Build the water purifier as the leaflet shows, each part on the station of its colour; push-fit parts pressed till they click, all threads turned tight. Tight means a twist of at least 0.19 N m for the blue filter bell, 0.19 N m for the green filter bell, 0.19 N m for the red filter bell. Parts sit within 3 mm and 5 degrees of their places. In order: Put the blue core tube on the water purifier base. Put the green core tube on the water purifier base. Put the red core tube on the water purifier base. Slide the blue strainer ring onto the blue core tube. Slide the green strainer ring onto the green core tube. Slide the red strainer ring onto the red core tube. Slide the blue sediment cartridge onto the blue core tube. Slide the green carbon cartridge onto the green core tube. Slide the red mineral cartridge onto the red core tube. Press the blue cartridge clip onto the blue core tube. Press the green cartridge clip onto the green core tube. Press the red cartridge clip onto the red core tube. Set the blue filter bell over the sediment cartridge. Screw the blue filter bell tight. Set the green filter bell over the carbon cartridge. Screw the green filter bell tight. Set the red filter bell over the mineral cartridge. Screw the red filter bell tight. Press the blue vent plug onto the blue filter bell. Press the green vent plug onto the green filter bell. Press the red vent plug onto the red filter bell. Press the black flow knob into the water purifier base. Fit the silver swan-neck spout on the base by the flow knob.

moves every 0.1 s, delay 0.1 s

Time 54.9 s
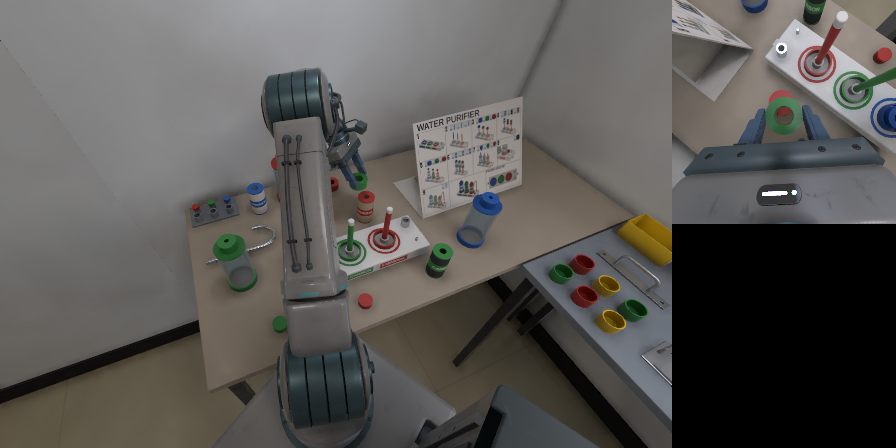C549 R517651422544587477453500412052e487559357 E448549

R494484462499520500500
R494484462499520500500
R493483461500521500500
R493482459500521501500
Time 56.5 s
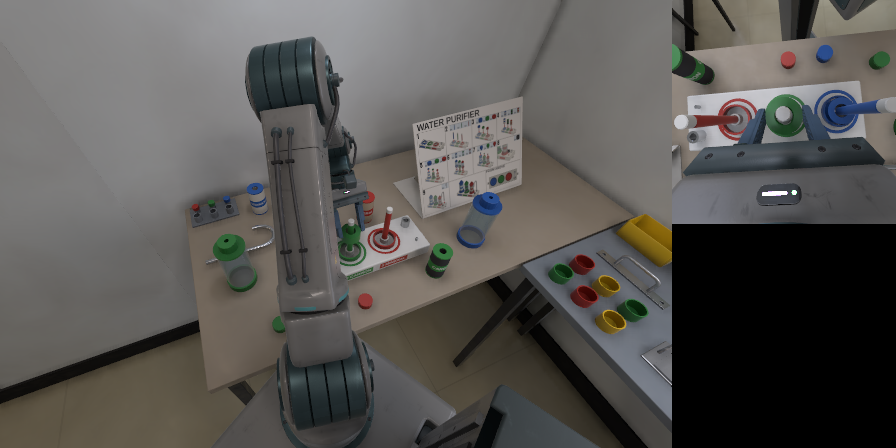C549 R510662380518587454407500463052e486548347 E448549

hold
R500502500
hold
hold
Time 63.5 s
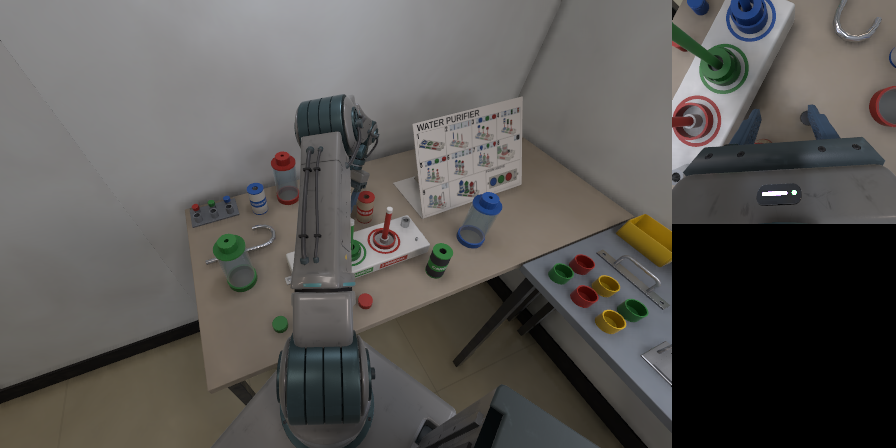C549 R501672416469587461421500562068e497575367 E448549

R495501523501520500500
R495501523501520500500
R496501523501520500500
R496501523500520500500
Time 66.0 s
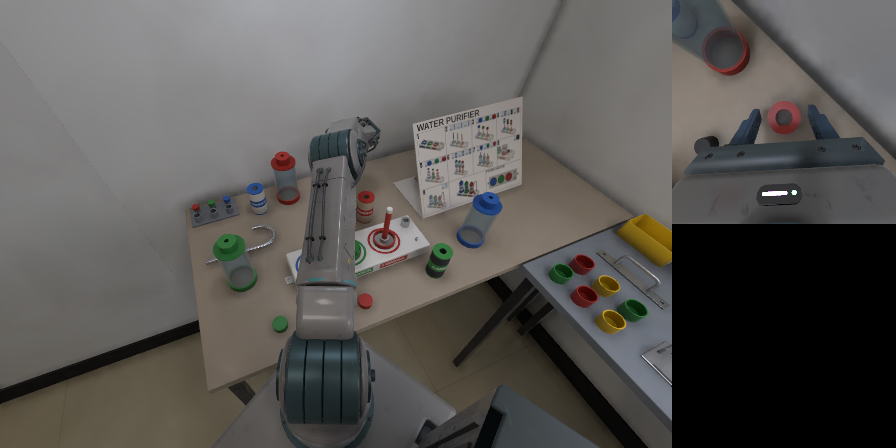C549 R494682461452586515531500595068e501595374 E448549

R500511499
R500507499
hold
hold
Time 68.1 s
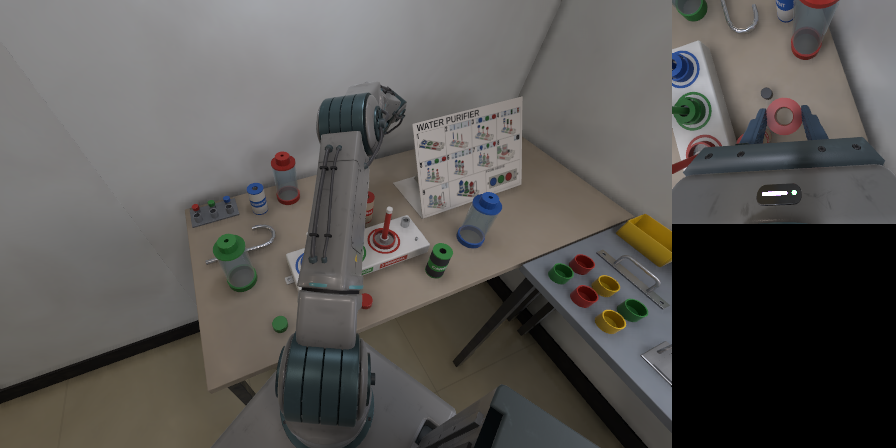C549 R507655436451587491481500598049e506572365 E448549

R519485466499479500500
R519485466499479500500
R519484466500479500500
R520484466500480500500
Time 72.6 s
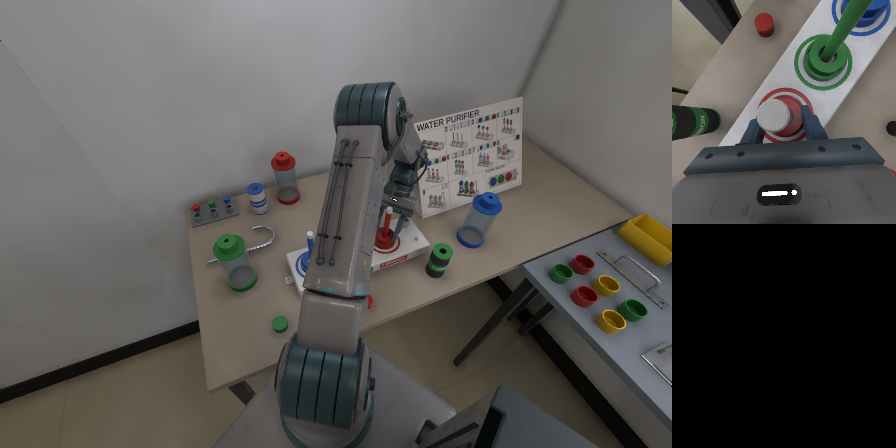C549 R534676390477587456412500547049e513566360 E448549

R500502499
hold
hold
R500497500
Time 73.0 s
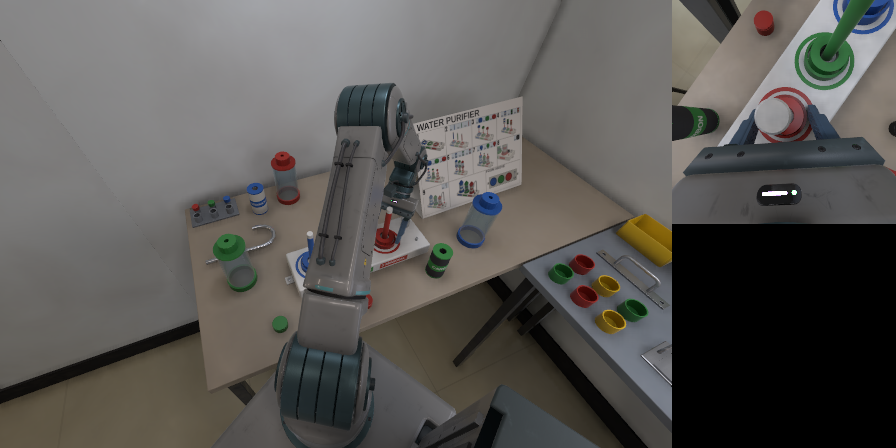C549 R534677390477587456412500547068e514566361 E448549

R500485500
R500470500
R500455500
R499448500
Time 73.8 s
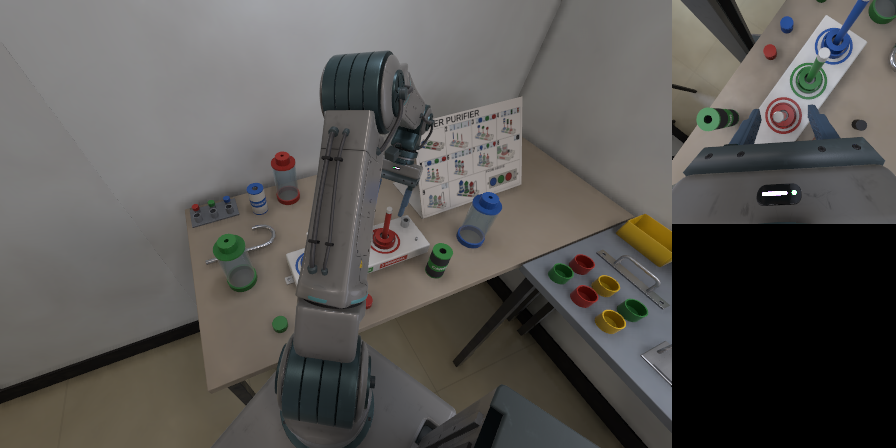C549 R532647391479588458411500546068e509551350 E448549

R463478516505496498500
R455489519506495498500
R451501521506495497500
R450510522506495497500
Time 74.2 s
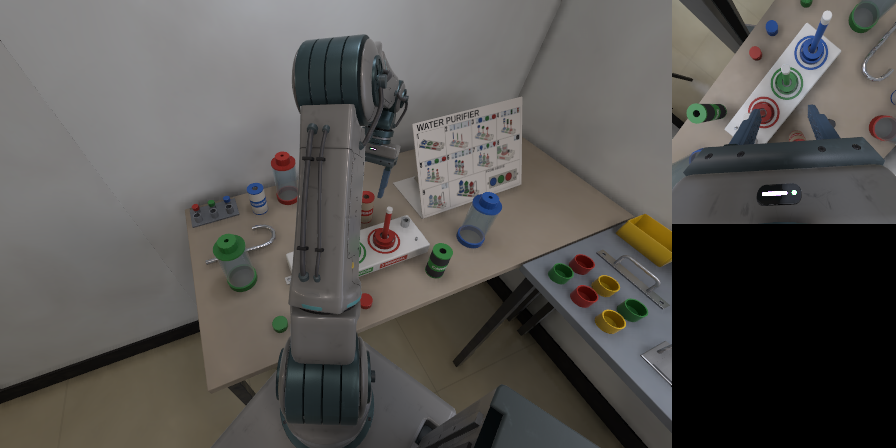C549 R516639398484592464408500540068e501545345 E448549

R450514522507495497500
R450514521508495498500
R450514521508495498500
R451515522508495498500
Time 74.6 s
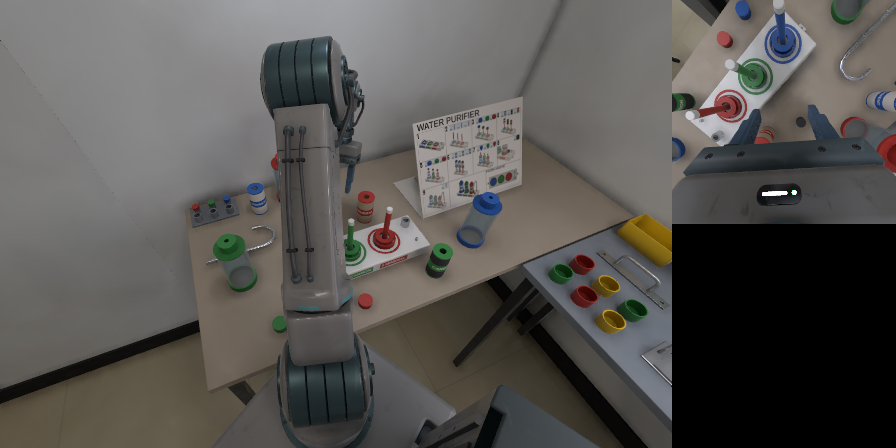C549 R496644407490595472406500534068e491546346 E448549

R451515522508495497500
R450514522508494497500
R450513521508494498500
R450514522508495499500
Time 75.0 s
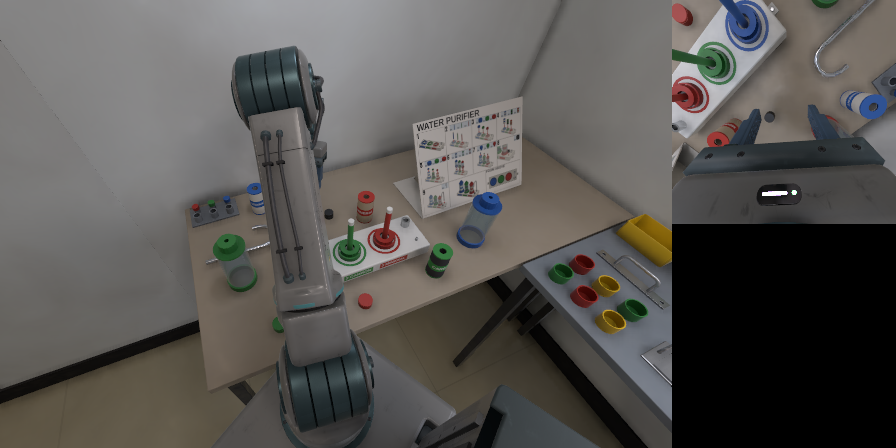C549 R473651417496598483403500525068e479551349 E448549

R451514522508495499500
R450514522507495498500
R450514521507495499500
R451514521507496499500
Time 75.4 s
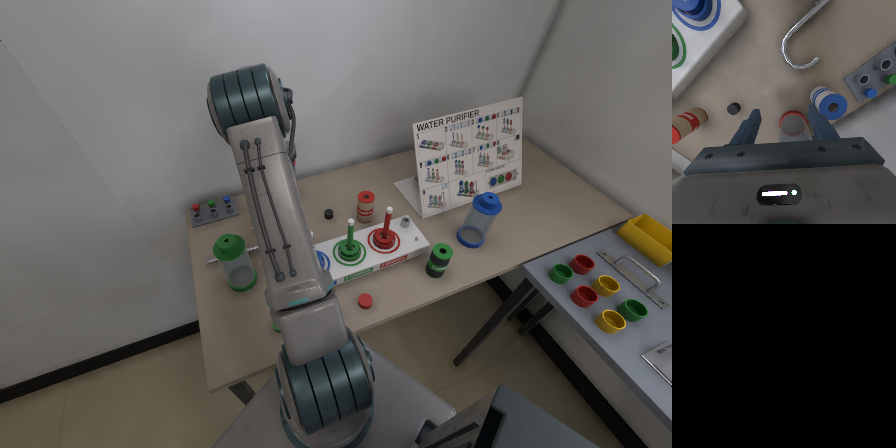C549 R455656425499600492402500519068e471557352 E448549

R457512519506497499500
R464511516505497499500
R476513510
R486514506502499500500
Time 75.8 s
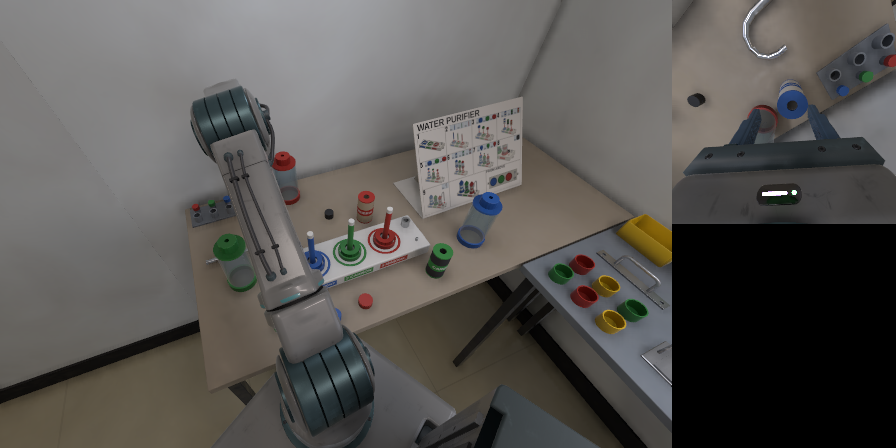C549 R438661432500600499401501515068e461566355 E448549

R495509503
R498503501
hold
hold
hold
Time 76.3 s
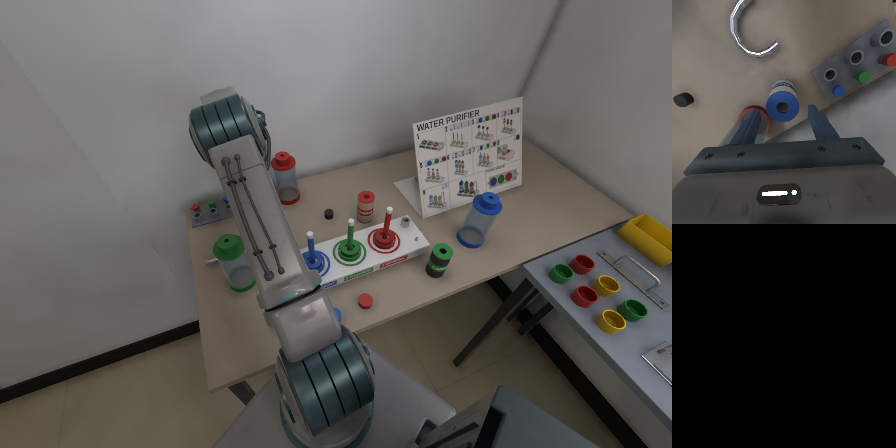C549 R435664433500600500401500514068e459570356 E448549

R501511499
R502522499
R502528499
R501523500
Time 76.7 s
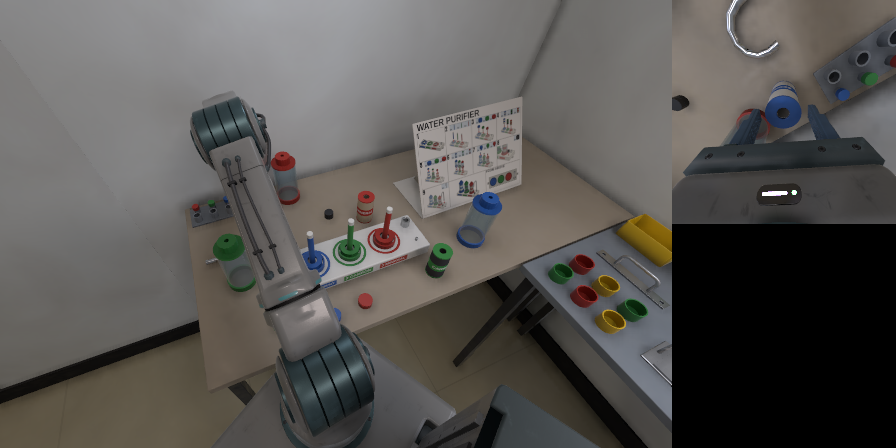C549 R436670433500600500401500514068e459571357 E448549

R501514499
hold
hold
R500499500500499500478
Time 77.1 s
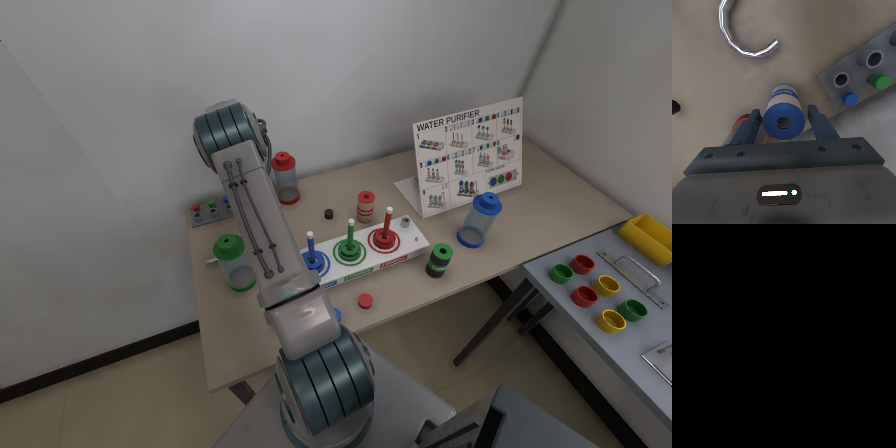C549 R436675433500600500401500514068e458574358 E448549

hold
hold
hold
R500497499500501500495
R501484498
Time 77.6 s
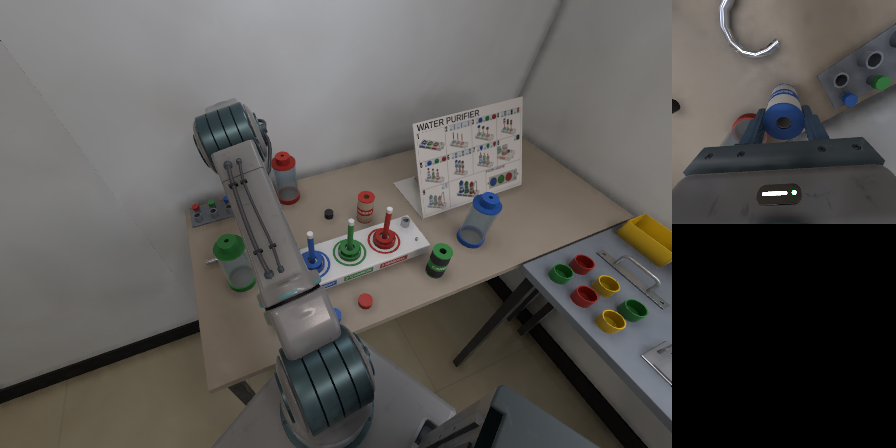C549 R436675433500600500401500513050e458574358 E448549

R504469495500499500500
R511458487500496501500
R518456476500494500500
R525460468500492500500
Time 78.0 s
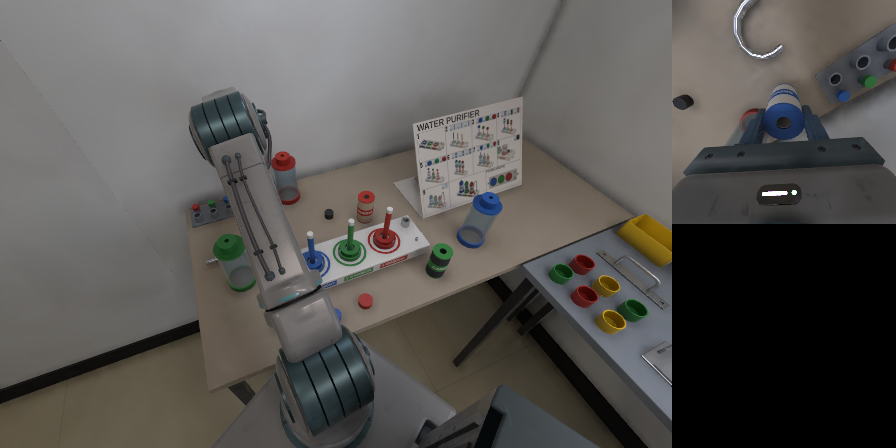C549 R438664430500600500401500512050e460566354 E448549

R529467462499490500500
R531472459499490500500
R532473458499489500500
R532473457500489500500
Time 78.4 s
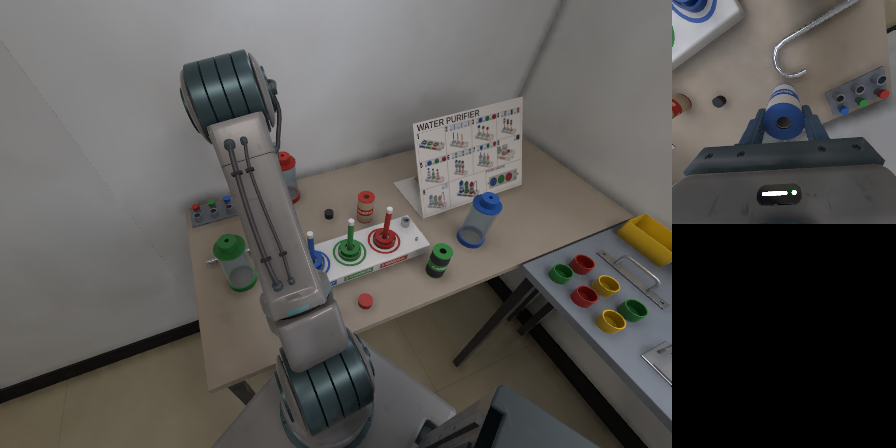C549 R449650416500600500400500499050e468547341 E448549

R532474458500489500500
R532474458499489499500
R531474458499489499500
R532473458499489500500
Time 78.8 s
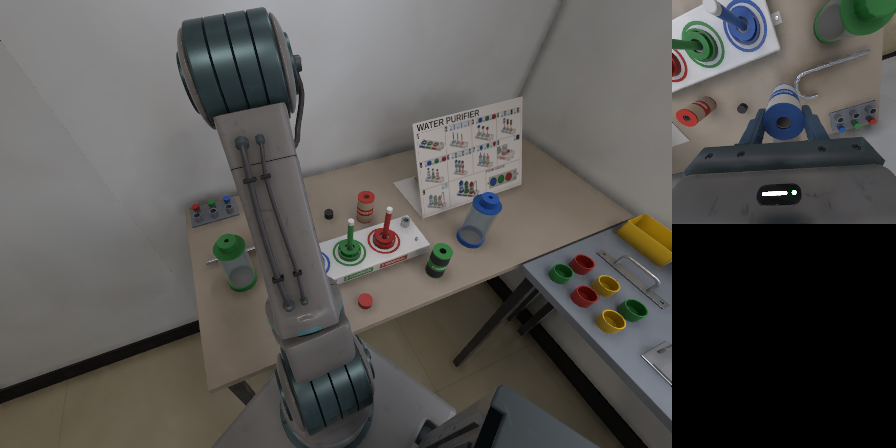C549 R462639399500600501401500484050e478533326 E448549

R532474458499490500500
R531475460499491500500
R529478462500492500500
R524485468500493500500
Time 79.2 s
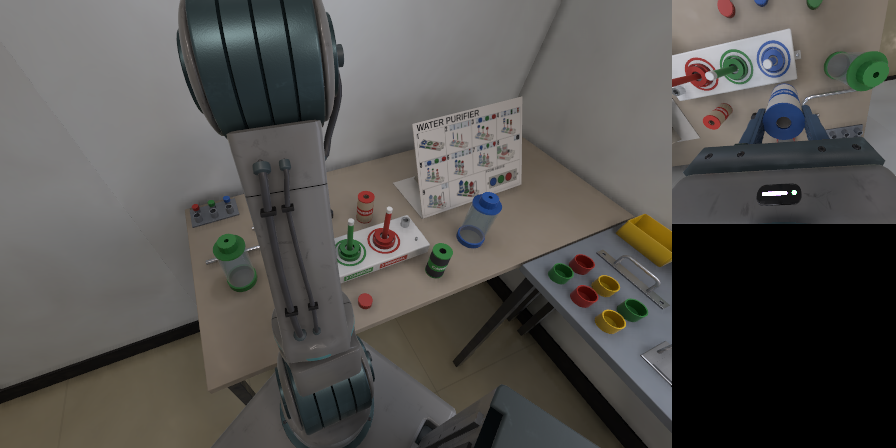C549 R475629382500600500405500470050e488525307 E448549

R519495475500495499500
R512507485499497499500
R506514493
R503511498
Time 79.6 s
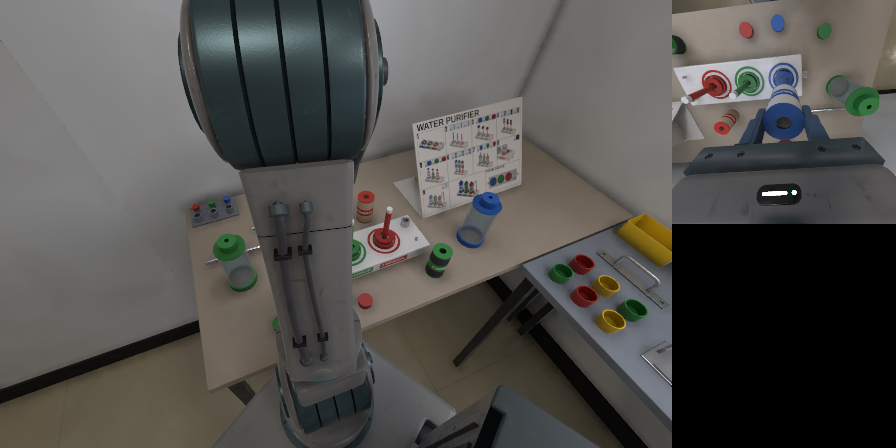C549 R483626371500600501407501463050e493522296 E448549

hold
R500500500
hold
hold
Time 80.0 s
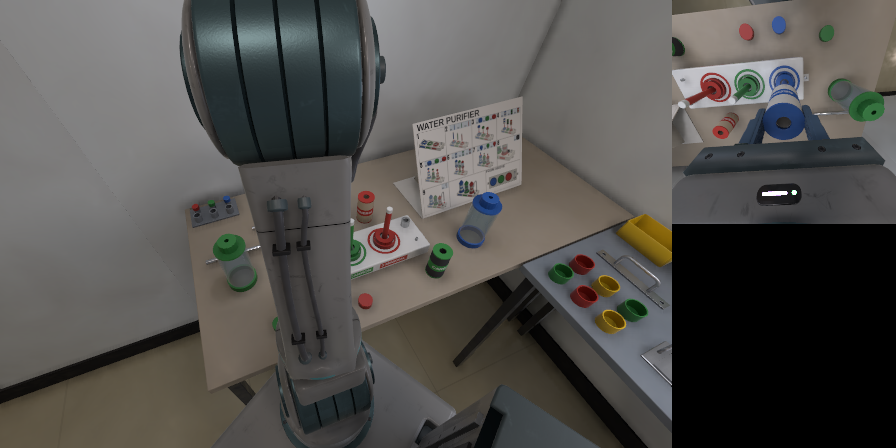C549 R484629370500600500407500462050e492522297 E448549

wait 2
R500500501
R499501502501500500500
R499503501
R500504500
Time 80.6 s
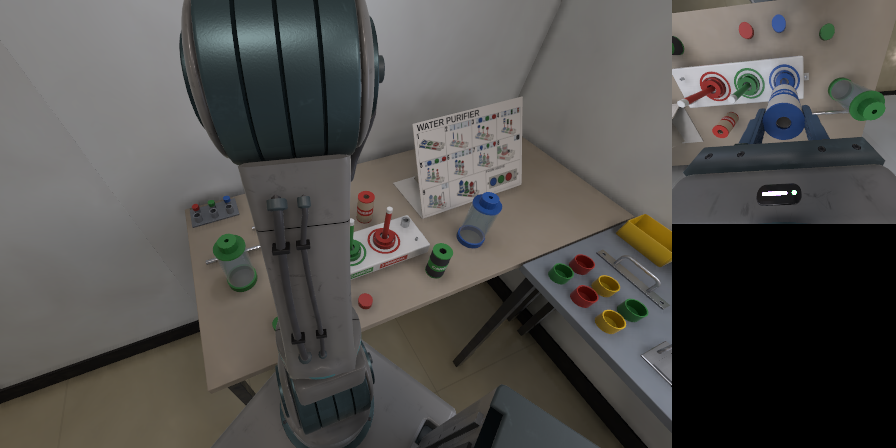C549 R483629371500600501407501462050e492522297 E448549

R500505500
R500505500
R500504500
R500503500
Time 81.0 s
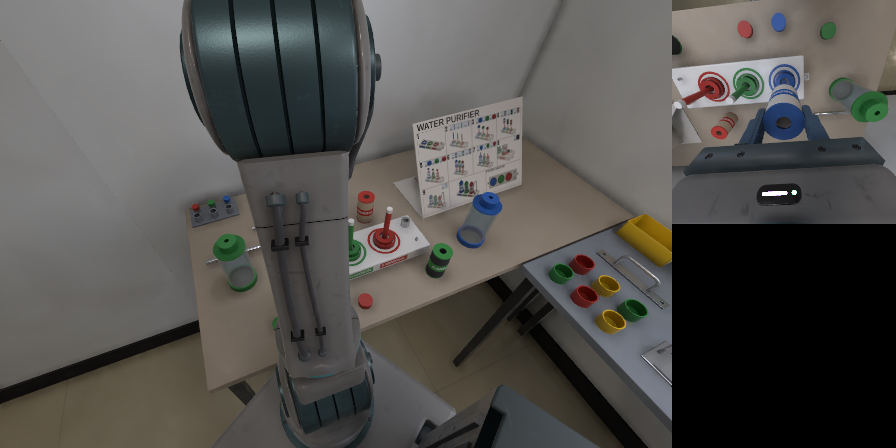C549 R483632371500600501407501462050e492522298 E448549

R500502500
hold
hold
hold
R500506500
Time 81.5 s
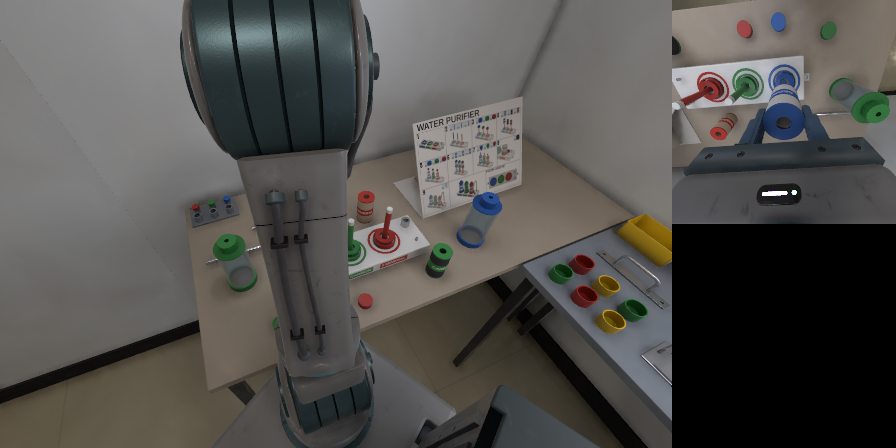C549 R483632371500600501407501462050e492522299 E448549

R500513500
R500521500
R500527500
R500537500
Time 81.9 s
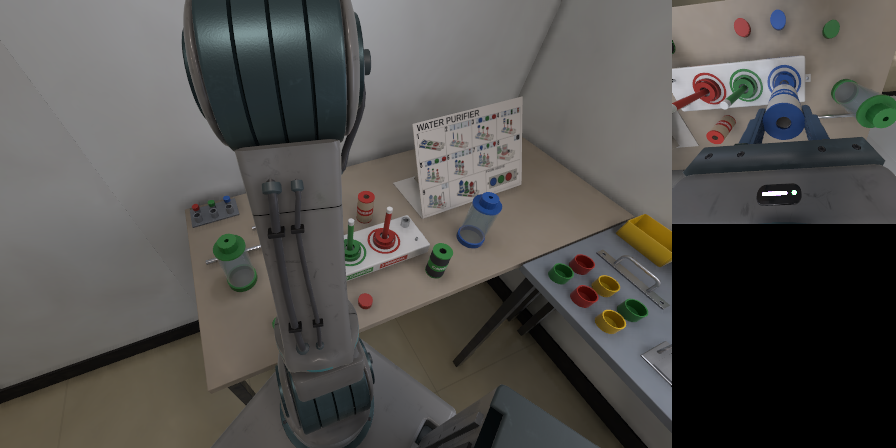C549 R483638371500600501407501462050e491523302 E448549

R500543500
R500538500
R500526500
R500515499
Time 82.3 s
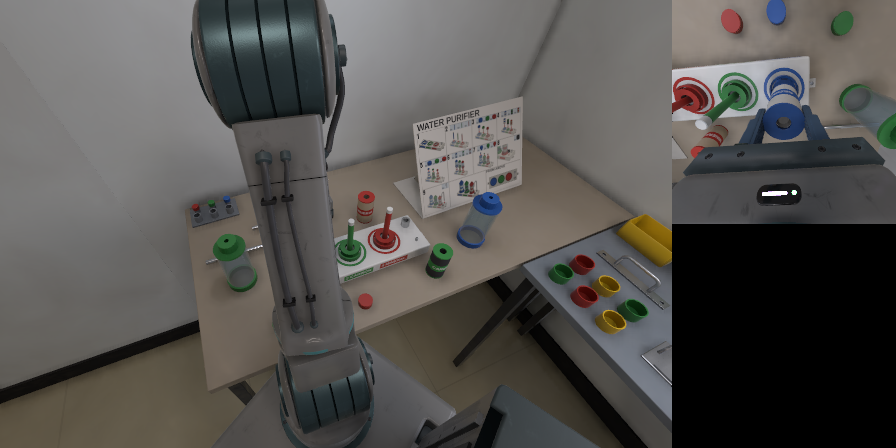C549 R483655371500600501407501462050e487527315 E448549

R500510500
R500507501
R500505500
hold
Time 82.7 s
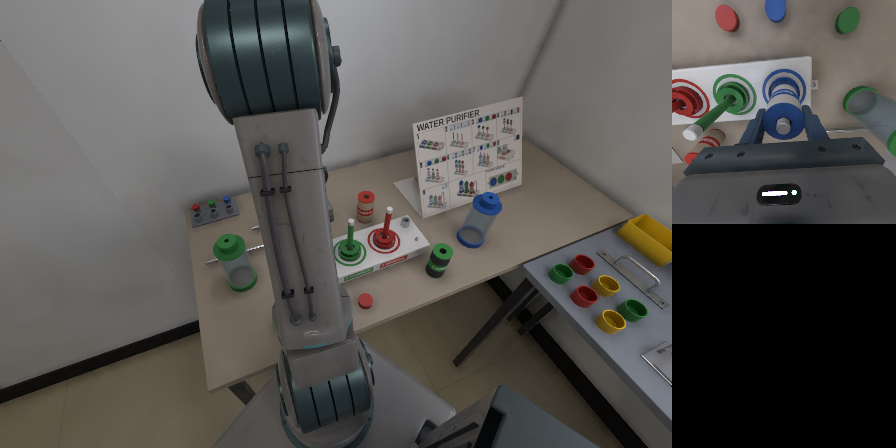C549 R483658371500600501407501463050e486529318 E448549

hold
R500500500
hold
R500500500500500500516
hold
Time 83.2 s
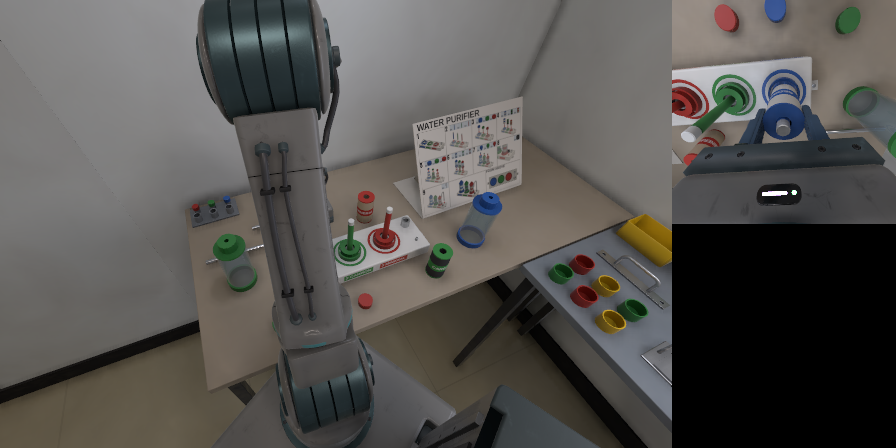C549 R483659371500600501407501463050e486529318 E448549

hold
hold
R500497500
R500485500
R501471500
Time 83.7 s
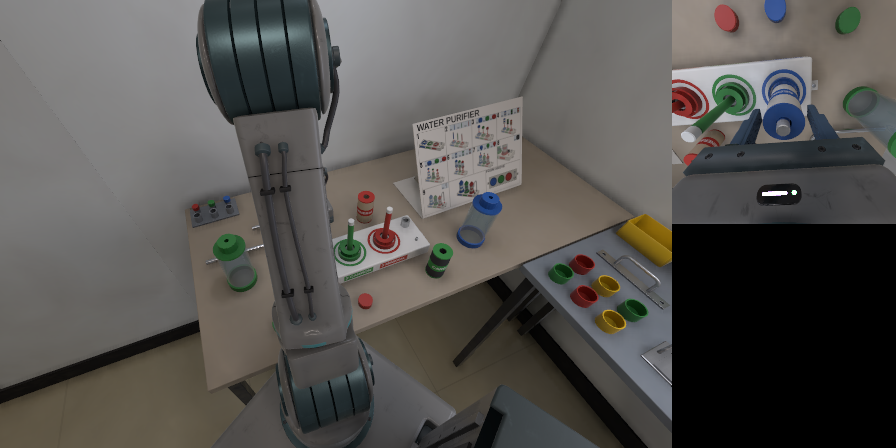C549 R483658371500600501407501463066e486529318 E448549

R504462500
R510462500500500500503
R520472500
R531484501
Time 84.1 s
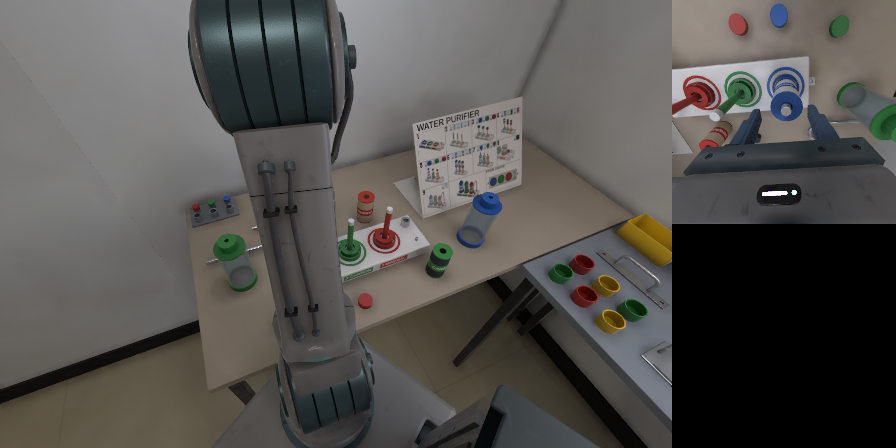C549 R485645371500600501407501462069e489525307 E448549

R542498501
R549507501499500500500
R554513500
R554515501
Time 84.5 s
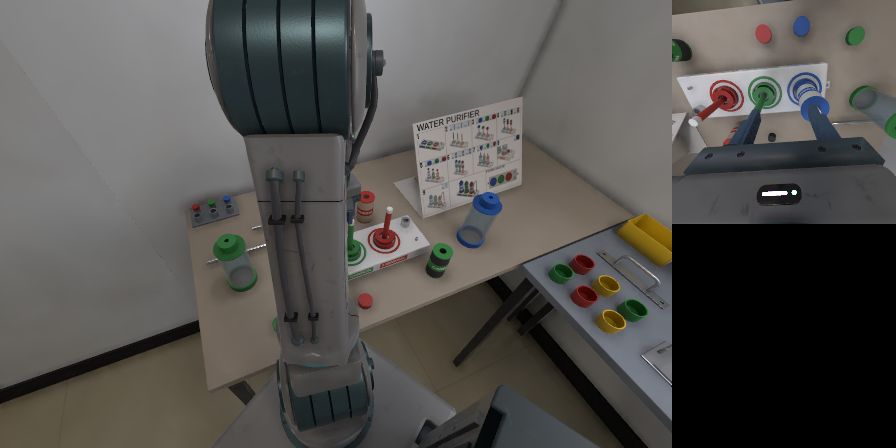C549 R504643371500600501407500462069e495524308 E448549

R555515501
R554515501
R555515501
R555516501500500500500
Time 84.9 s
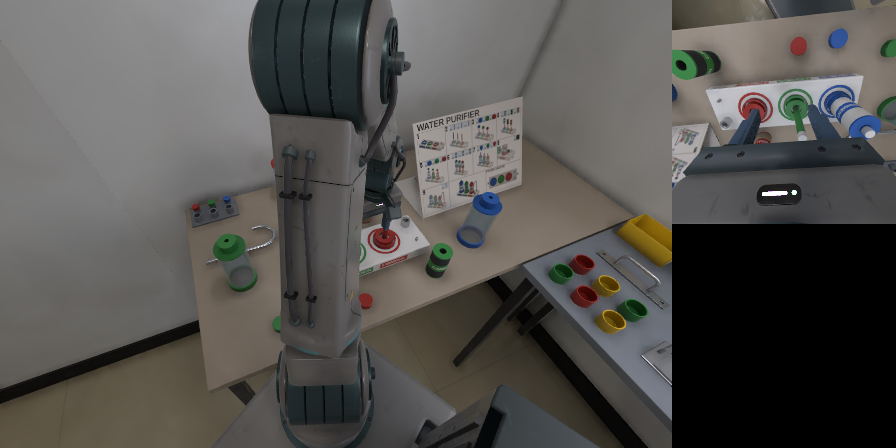C549 R523648371500600500407500462069e499527314 E448549

R555515501
R555515501
R554515501
R552515501
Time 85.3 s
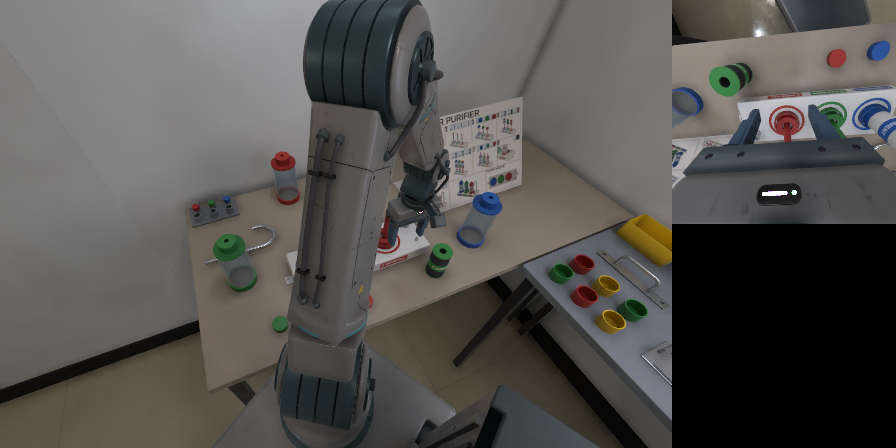C549 R546655372500600500407500462069e509532324 E448549

R547513500
R540512500500500500500
R527513500
R516514501
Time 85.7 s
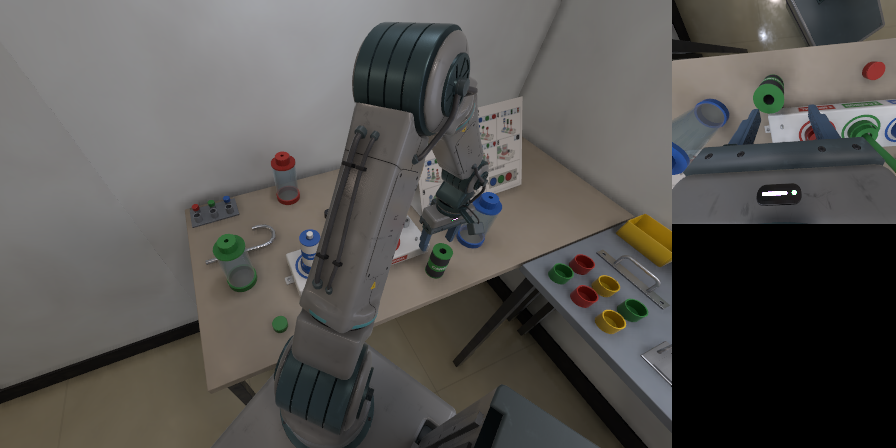C549 R566660372500600500407500462069e520538331 E448549

R506510501
hold
hold
hold
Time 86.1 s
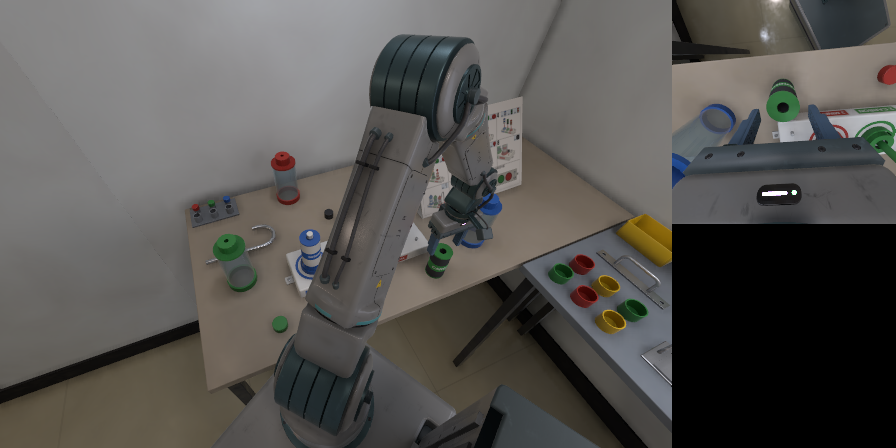C549 R570664372500600500407500462069e524541333 E448549

hold
R501511499
R502522499
R502526500
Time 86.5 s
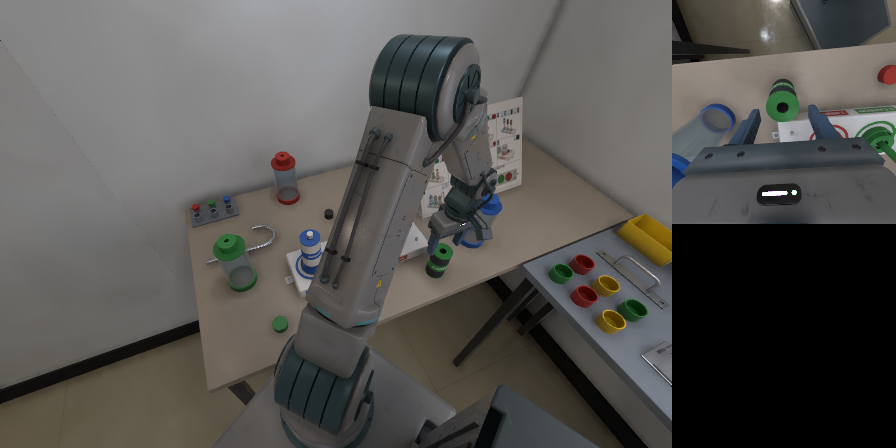C549 R570666372500600500407500462069e524542334 E448549

R501522500
R500513499
hold
hold
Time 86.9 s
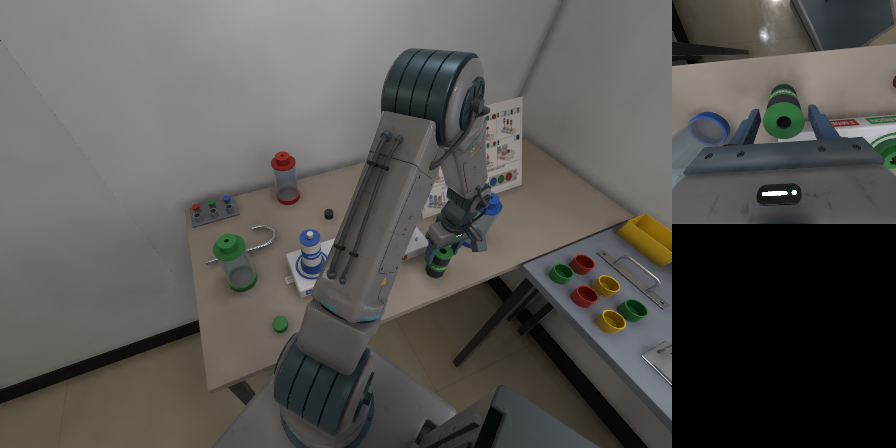C549 R570675372500600500407500462069e528546338 E448549

R499499500500500500477
hold
hold
hold
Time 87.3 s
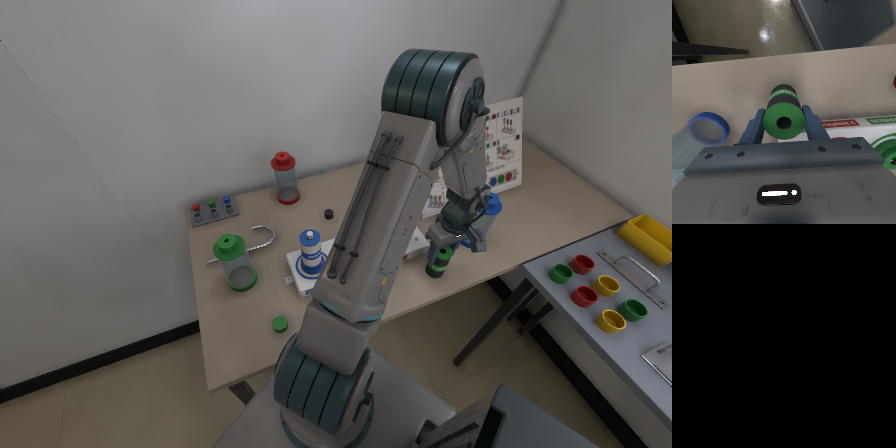C549 R570675372500600500407500462051e528546338 E448549

R500498501
R497488501500500500493
R491477501500500500504
R480470502
R470467504
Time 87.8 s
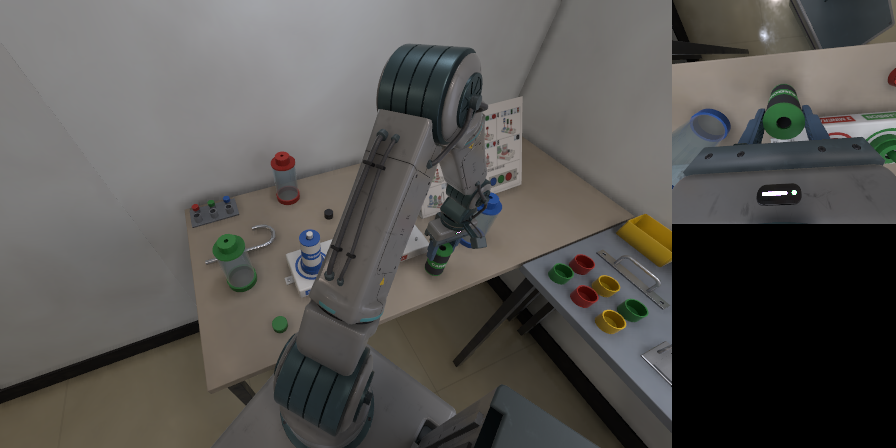C549 R569670372500600500407500462051e525544336 E448549

R463466506
R460465505
R459464505
R460464505
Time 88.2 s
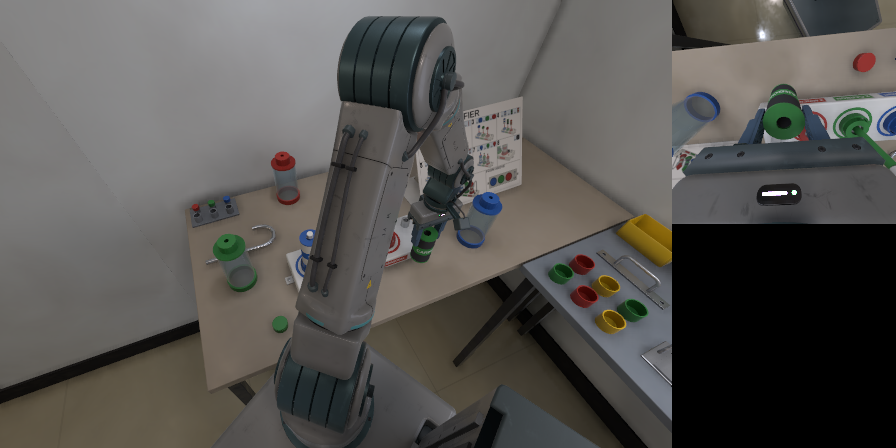C549 R555657374500600500407500462051e513535328 E448549

R459464506
R460464506
R460464506
R460465506
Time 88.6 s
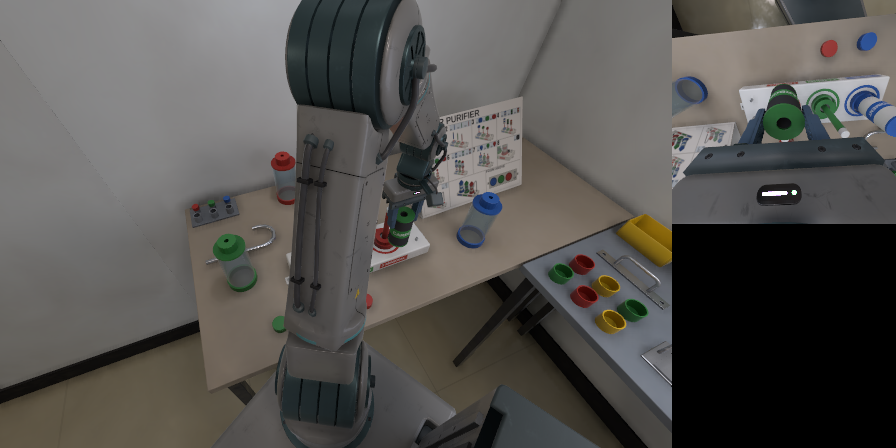C549 R536640377500600500407500462051e501527314 E448549

R459465506
R460466506
R464472505
R468482505500500500500
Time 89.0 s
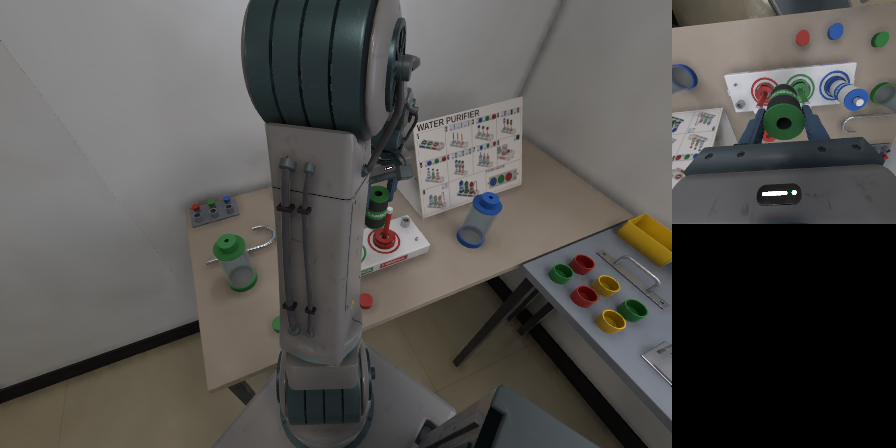C549 R520626379500600500407500462051e497524305 E448549

R475496504
R481507503
R489515502
R495517501
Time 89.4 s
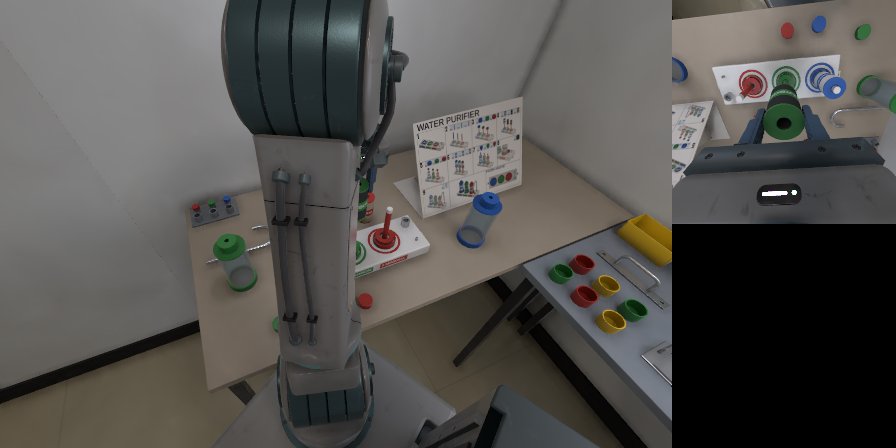C549 R511624380500600500407500463051e496523304 E448549

R499511500
R500504500
hold
hold
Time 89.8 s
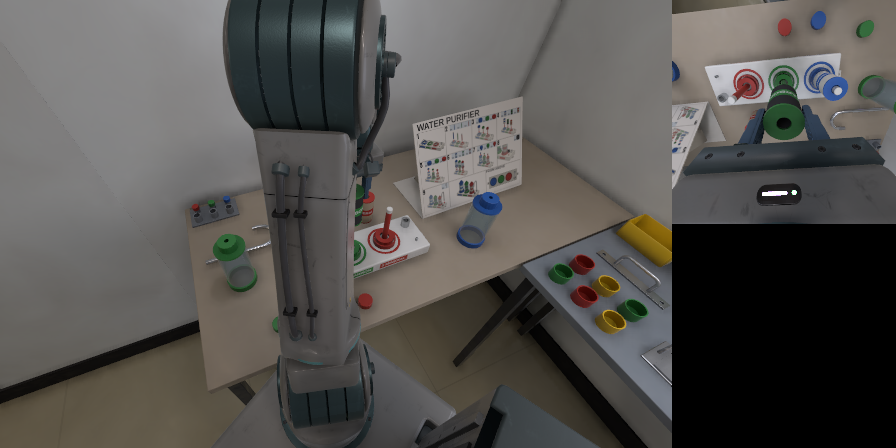C549 R509629381500600500407500462051e495524307 E448549

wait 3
R500500500
R500501500501500500500
R500502500
R500503500
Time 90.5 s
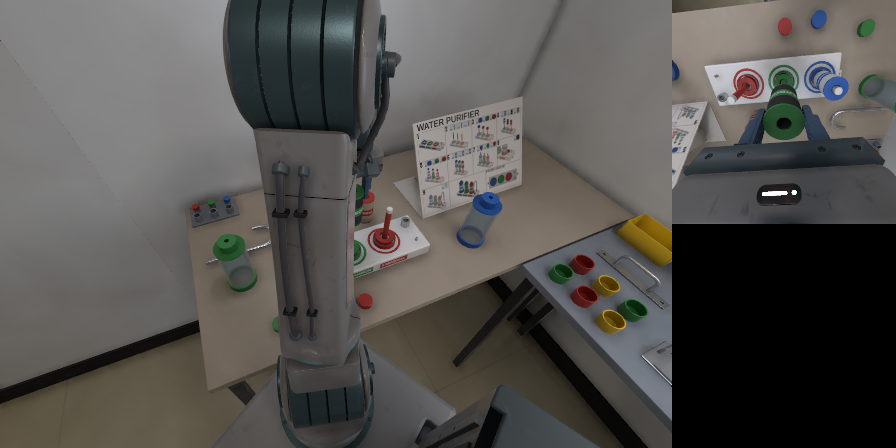C549 R509629381500600501407500462051e495524307 E448549

R500504500
R500505500
R500504500
R500503500
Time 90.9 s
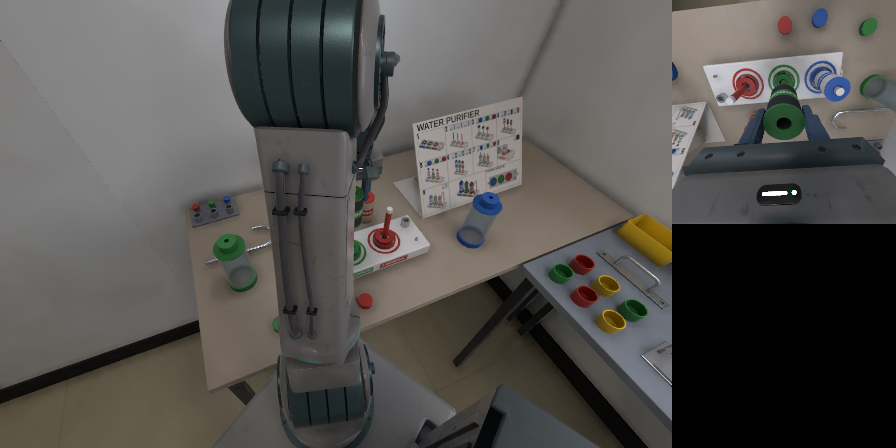C549 R509631381500600501407500463051e495524308 E448549

hold
hold
hold
R500506500
R500513500
